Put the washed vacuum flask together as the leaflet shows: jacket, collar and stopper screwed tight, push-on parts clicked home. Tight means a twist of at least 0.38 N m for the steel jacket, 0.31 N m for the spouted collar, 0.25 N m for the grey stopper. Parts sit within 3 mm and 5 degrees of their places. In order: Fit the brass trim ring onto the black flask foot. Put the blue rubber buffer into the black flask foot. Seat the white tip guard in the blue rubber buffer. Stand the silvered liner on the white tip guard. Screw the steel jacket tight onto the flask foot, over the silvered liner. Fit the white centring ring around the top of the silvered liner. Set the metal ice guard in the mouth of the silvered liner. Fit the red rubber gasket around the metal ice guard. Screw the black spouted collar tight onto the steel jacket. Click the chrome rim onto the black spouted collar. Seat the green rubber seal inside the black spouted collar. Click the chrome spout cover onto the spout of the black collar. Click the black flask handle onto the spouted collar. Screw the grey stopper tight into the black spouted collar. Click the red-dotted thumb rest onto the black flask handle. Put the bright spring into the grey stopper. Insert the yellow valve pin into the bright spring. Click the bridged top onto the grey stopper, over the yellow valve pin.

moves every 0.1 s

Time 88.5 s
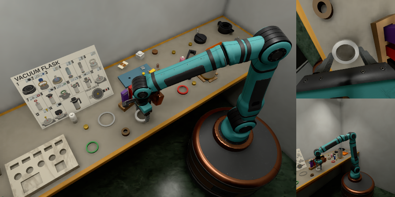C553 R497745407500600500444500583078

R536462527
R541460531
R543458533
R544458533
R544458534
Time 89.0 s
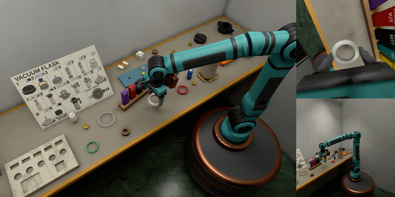C553 R515727421500600500444500583078

R545459534
R545460534
R545461534
R546462535
R547465536
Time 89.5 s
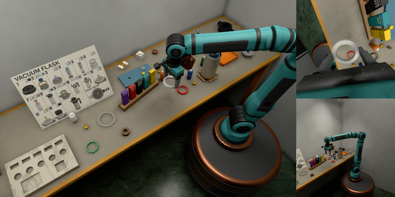C553 R534711437500600500444500583078

R549468537
R550473539
R551477540
R552481540
R553485540
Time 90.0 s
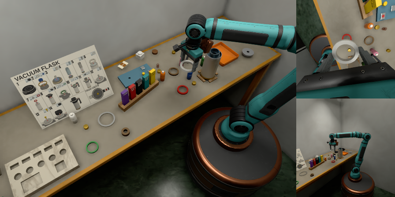C553 R556700454499600499444500583078

R554488541
R554492542
R554494542
R554495542
R553496542
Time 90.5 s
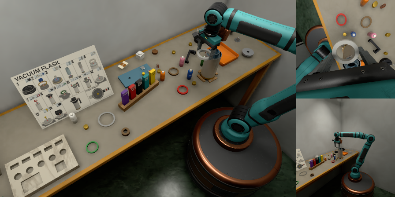C553 R580697472499600499444500583078

R551496540
R543500534
R534504527
R521508517
R511508509
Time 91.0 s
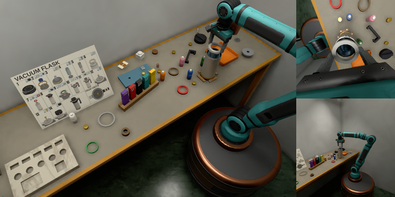C553 R596698485499600500444500583078

R504506503
hold
hold
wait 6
R499500499
hold
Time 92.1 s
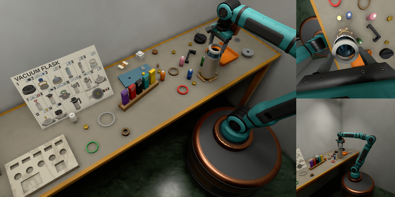C553 R596700485500600500444500583078

hold
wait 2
R499501498
R499502498
R499504498
R500505499
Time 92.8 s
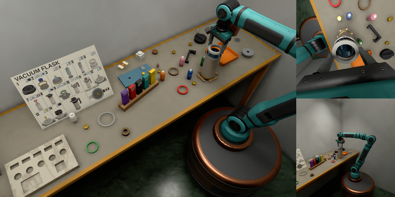C553 R596701485500600500444500583078

R500506499
R500506499
R500507499
R500507499
R500506500
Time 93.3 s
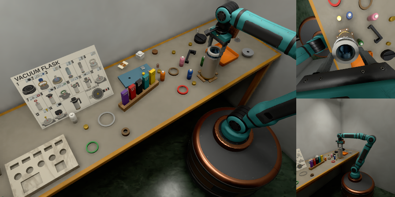C553 R596704485500600500444500583078

R501506500
R501506500
R501506500
R500506500
R500506499
